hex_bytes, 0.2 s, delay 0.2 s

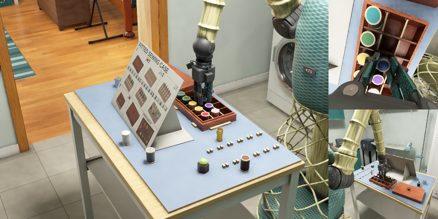R 135 955 1687, 0 100 1, 88 0 47, 30. Base. Camera 1032, -1 51 86, 100 3 0

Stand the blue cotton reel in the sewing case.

8057FC805800800800C3F800800800
